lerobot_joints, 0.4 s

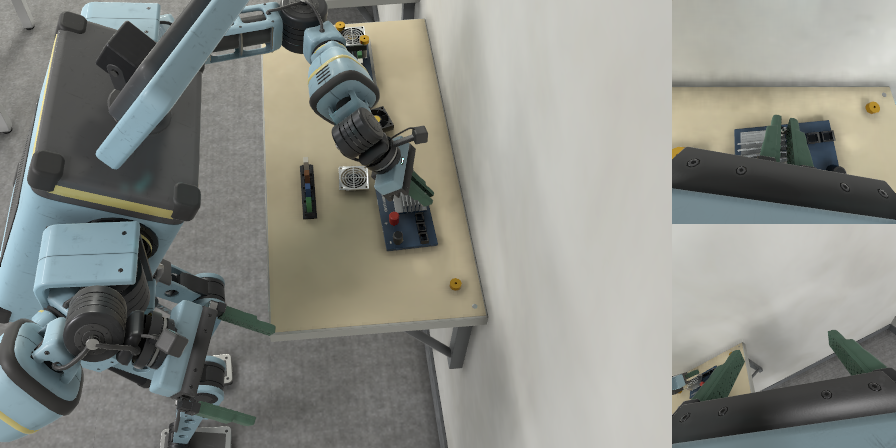R joints 115 132 -35 144 105 -65 -137, 289 -451 341, 85 -15 -51, -25 -96 -13, 110. L joints 112 23 -89 103 -134 74 71, 596 22 53, 62 -17 -77, -25 -97 0, 9. Torso joints 385. Base. Camera 386 -881 1272, 2 57 -82, 100 -8 -3
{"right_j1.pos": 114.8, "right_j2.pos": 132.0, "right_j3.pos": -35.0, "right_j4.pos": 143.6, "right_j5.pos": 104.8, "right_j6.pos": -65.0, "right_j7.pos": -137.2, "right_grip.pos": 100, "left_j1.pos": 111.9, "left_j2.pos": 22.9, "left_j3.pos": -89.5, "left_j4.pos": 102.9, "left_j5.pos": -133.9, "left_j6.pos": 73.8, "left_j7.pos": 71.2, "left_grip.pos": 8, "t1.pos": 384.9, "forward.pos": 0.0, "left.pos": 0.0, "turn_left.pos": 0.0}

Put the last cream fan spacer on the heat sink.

{"right_j1.pos": 114.8, "right_j2.pos": 132.0, "right_j3.pos": -35.0, "right_j4.pos": 143.6, "right_j5.pos": 104.7, "right_j6.pos": -65.0, "right_j7.pos": -137.2, "right_grip.pos": 100, "left_j1.pos": 111.0, "left_j2.pos": 22.7, "left_j3.pos": -89.9, "left_j4.pos": 102.4, "left_j5.pos": -134.6, "left_j6.pos": 73.4, "left_j7.pos": 71.2, "left_grip.pos": 17, "t1.pos": 385.0, "forward.pos": 0.0, "left.pos": 0.1, "turn_left.pos": 0.0}
